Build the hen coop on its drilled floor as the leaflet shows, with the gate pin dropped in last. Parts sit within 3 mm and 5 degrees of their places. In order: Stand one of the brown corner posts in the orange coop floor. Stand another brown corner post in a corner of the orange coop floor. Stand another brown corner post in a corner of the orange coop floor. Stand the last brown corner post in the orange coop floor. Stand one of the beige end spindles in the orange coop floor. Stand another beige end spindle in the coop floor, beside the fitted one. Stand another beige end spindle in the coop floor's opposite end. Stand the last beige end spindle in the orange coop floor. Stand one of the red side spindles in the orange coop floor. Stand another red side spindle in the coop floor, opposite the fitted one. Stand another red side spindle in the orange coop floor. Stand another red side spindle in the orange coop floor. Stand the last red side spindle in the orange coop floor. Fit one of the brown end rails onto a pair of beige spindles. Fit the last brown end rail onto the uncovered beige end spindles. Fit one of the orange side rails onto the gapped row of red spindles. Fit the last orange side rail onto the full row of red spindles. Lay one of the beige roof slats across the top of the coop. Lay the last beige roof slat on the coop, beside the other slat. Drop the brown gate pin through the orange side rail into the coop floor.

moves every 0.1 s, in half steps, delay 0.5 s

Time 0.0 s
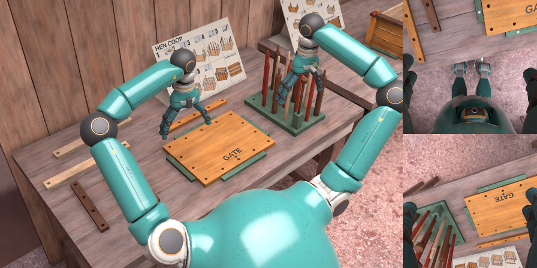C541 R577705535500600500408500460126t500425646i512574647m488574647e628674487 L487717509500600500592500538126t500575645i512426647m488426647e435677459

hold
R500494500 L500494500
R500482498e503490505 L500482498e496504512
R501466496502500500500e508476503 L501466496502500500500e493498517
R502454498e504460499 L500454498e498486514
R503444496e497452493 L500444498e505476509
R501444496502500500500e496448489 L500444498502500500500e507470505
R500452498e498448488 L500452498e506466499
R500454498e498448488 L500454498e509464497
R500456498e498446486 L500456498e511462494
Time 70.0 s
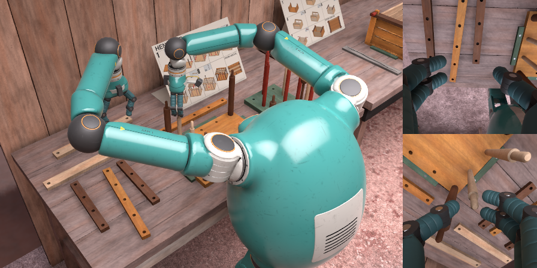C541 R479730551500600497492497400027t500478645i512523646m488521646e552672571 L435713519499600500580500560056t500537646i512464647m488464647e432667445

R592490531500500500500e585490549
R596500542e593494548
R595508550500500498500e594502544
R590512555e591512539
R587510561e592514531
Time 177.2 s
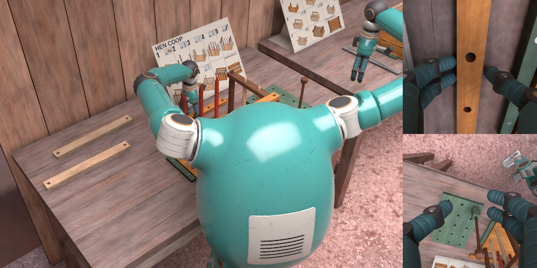C541 R636713574500600500453500412041t500470645i512528647m488529646e674669511 L488789614500600501563501422032t500525646i512477647m488477647e454707550

L500498500t500476489i500518493m500518493
L500484500t500476490i500519493m500519493
L500470500
L502464500
L502468500
L500480502
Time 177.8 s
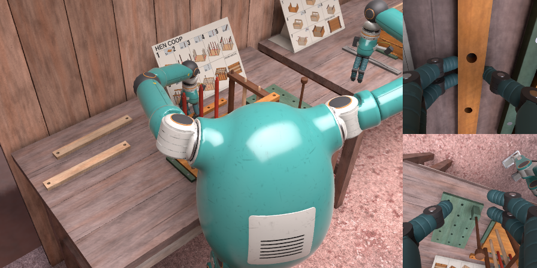C541 R636713574500600500453500412041t500470645i512528647m488529646e674669511 L488789614500600501563501422024t500522645i512480647m488480647e454707550

L500492500
L500498500
hold
L500496500
L502484500
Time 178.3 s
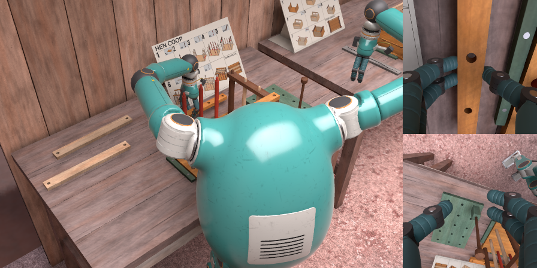C541 R636713574500600500453500412041t500470645i512528647m488529646e674669511 L488782614500600501563501422024t500521645i512480647m488480647e453703550

L500466500
L500440500
L500420500
L500404498
L501400496
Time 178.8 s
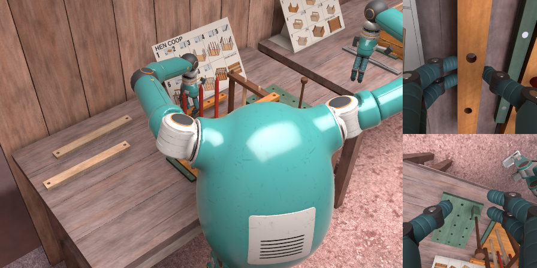C541 R636713574500600500453500412041t500470645i512528647m488529646e674669511 L488781613500600501563501422024t500521645i512480647m488480647e452703550

L501398496500500500500
L501398494
L501396492
L502398490502502500500
L505408483e496446485
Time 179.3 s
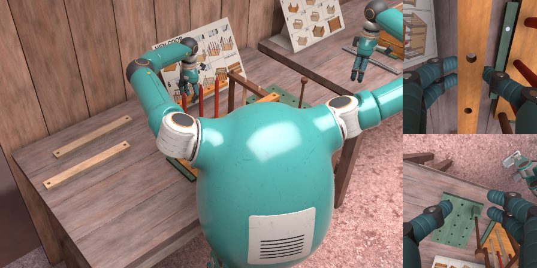C541 R636713574500600500453500412041t500470645i512528647m488529646e674669511 L488761613500600502563501422024t500521645i512480647m488480647e450693549

L507418471
L510434453
L512452437
L509480433
L506508438500500500500
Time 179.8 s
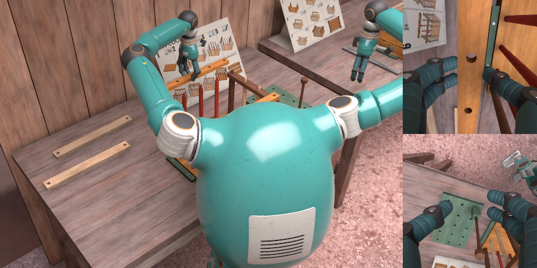C541 R636713574500600500453499412041t500470645i512528647m488529646e674669511 L489734611500600503562502421024t500521645i512480647m488480647e448679547

L505524456
L504526478
L501518492
hold
hold
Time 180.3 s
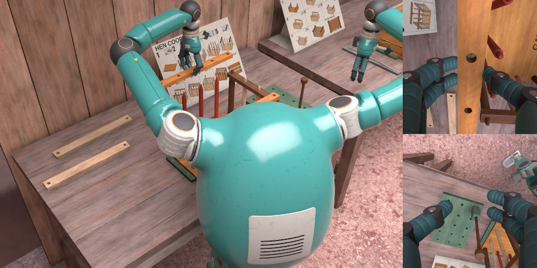C541 R636713574500600500453499412041t500470645i512528647m488529646e674669511 L491722596500600503562503421024t500521645i512480647m488480647e442669540

hold
L508502491
L515504482
L518506479
L517508481502500500500
L510510487
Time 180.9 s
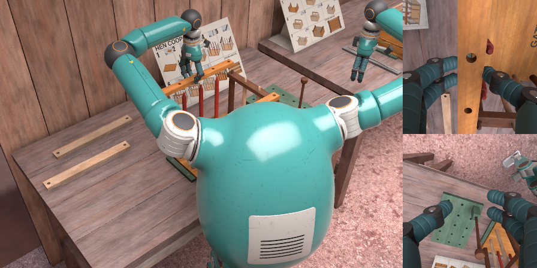C541 R636713574500600500453500412041t500470645i512528647m488529646e674669511 L491726592500600503562502422024t500521645i512480647m488480647e438671538

L503512496
L500514500
L500516500
L500518500
L500518500
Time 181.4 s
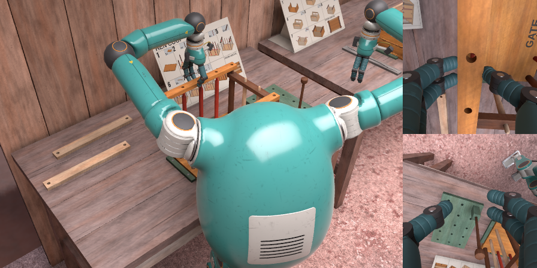C541 R636713574500600500453500412041t500470645i512528647m488529646e674669511 L495728587500600503562503421024t500521645i512480647m488480647e437671538

hold
L502504500
hold
L500502500
Lt500483494i500515495m500514495
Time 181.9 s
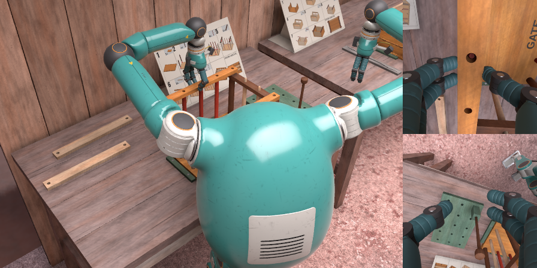C541 R636713574500600500453500412041t500470645i512528647m488529646e674669511 L495732587500600503562503422024t500521645i512480647m488480647e437673538

Lt500494499i500505499m500505499
L500500500t500501500i500499500m500499500
Lt500502500i500498500m500498500
L500498500t500503500i500497500m500497500e502490498
L498482500t500504500i500496500m500496500
L494466501t500512500i500488500m500488500
L475456504t500519500i500481500m500481500
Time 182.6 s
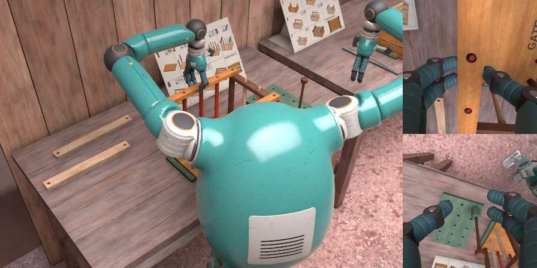C541 R636713574500600500453499412041t500470645i512528647m488529646e674669511 L495733587500600503562503421025t500522645i512480647m488480647e437673538

L452456510t500521500i500477500m500477500
L424468518
L405488521i500491499m500491499
L399510522498498500500
L401528522
